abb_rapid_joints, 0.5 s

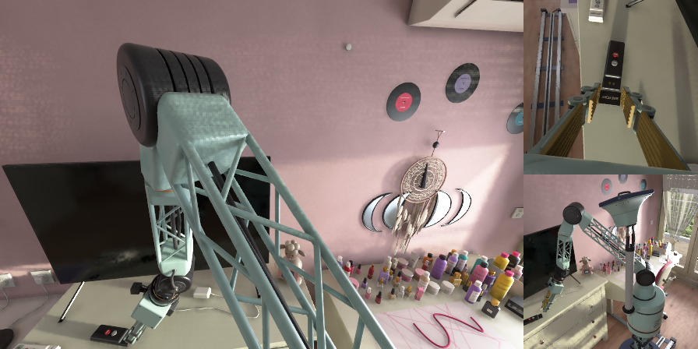R joints -46 42 123 123 25 22, 488 646 264, 6 57 -82, 100 -10 0, 42. Torso joints 268. Base. Camera 73 212 978, 94 2 -34, 2 -100 0
MoveAbsJ [-45.9,42.3,123.2,122.6,25.0,21.7], vmax, fine, tool0;
g_MoveTo 42.4;
Set_torso [267.8];
Set_base [0.0,0.0,0.0];

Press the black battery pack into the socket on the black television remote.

MoveAbsJ [-46.5,43.6,122.5,125.5,25.3,19.6], vmax, fine, tool0;
g_MoveTo 33.1;
Set_base [-0.2,0.1,0.0];
